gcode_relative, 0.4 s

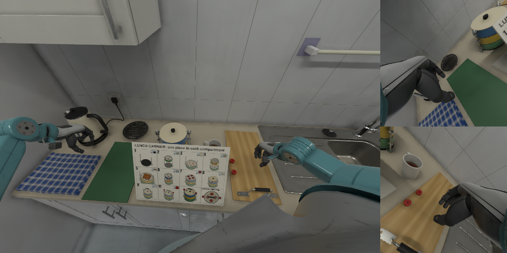R 258 -476 166, -7 4 -100, 88 -47 -8, 31, tips 15 24 125, 24 69 125, 6 70 125. L 609 208 262, 0 -1 -100, -82 57 0, 30, tips 15 -16 124, 15 -78 125, 6 -44 74. Base. Head -26 45. Camera 98 -36 722, 64 -31 -70, -44 -90 0

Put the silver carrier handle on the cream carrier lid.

T1 G91 G1 X-72.5 Y27.3 Z-28.9 A0.2 B0.1 C-0.4 S30.9
T2 G91 G1 X0.0 Y0.0 Z0.0 A0.0 B0.0 C0.0 S30.2
